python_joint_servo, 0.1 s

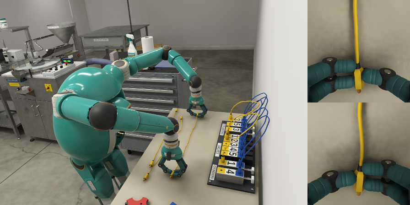R joints 106 53 -108 99 96 -63 64, 477 -173 6, 1 -8 -100, 100 1 1, 6, tips 0 -11 127, 12 12 129, -12 12 129. L joints 92 78 -97 101 91 -66 43, 466 355 6, 1 7 -100, -100 -2 -1, 6, tips 0 12 127, 12 -11 129, -12 -12 129. Torso joints 467. Base. Camera 763 -923 737, -38 82 -43, 92 37 -10
right.servo_j([1.856, 0.923, -1.880, 1.735, 1.674, -1.100, 1.122])
right.gripper.move(0.006)
right.move_thumb(0.000, -0.011, 0.127)
right.move_index(0.012, 0.012, 0.129)
right.move_middle(-0.012, 0.012, 0.129)
left.servo_j([1.602, 1.361, -1.692, 1.766, 1.587, -1.157, 0.758])
left.gripper.move(0.006)
left.move_thumb(0.000, 0.012, 0.127)
left.move_index(0.012, -0.011, 0.129)
left.move_middle(-0.012, -0.012, 0.129)
torso.move(0.467)
base.move(0.000, 0.000, 0.000)

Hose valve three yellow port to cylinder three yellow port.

right.servo_j([1.870, 0.921, -1.869, 1.735, 1.696, -1.120, 1.118])
right.gripper.move(0.000)
right.move_thumb(0.000, 0.003, 0.118)
right.move_index(0.012, -0.001, 0.122)
right.move_middle(-0.012, -0.002, 0.122)
left.servo_j([1.619, 1.363, -1.683, 1.774, 1.602, -1.185, 0.762])
left.gripper.move(0.000)
left.move_thumb(0.000, -0.003, 0.118)
left.move_index(0.012, 0.002, 0.123)
left.move_middle(-0.012, 0.002, 0.122)
torso.move(0.468)
